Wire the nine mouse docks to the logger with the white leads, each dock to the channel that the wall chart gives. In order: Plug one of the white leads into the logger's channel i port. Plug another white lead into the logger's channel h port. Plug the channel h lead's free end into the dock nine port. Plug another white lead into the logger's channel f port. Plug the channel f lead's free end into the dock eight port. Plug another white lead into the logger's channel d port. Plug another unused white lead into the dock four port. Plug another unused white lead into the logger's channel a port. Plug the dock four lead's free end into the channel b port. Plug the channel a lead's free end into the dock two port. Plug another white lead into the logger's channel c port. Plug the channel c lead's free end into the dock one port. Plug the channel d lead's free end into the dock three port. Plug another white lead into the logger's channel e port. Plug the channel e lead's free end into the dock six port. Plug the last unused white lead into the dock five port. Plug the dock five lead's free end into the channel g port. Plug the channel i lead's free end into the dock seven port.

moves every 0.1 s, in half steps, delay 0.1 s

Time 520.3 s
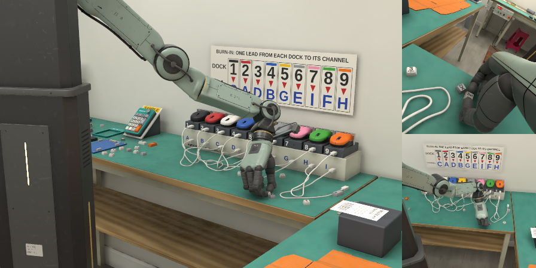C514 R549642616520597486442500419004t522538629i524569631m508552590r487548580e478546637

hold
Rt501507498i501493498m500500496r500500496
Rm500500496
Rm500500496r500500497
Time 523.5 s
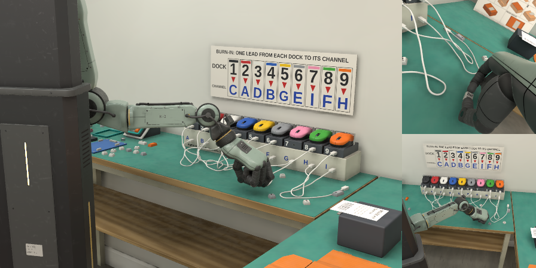C514 R541638625511597521588500452005t523538629i524569631m508554576r487551567e420575623

R494500506500464500500
R496500507503464499500
R496500507503464499500
R496500507500464500500
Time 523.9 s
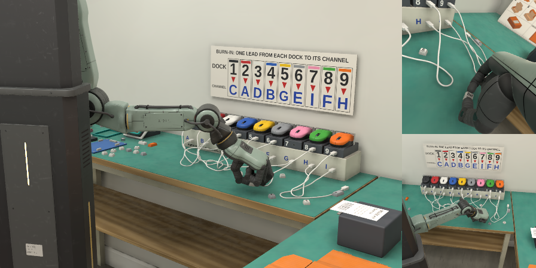C514 R540638627505597524598500478005t523538629i524569631m508554576r487551567e421575622

R497504505500470500500
R499520502500482500500
R499526502
R497516501
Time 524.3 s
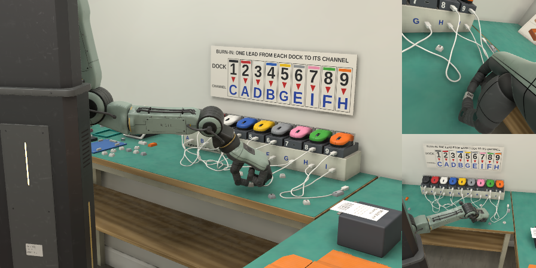C514 R539640628501597524600500497005t523538629i524569631m508554576r487551567e424575621

R498504499500500500500
hold
hold
Rt500504498i501496498
Rt500501500i500499500
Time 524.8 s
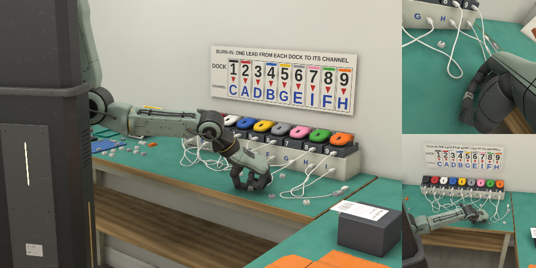C514 R539642627501597524600500497005t523538629i524569631m508554576r487551567e424575621

Rt500499500i500501500
hold
Rt500498500i500502500
Rt500498500
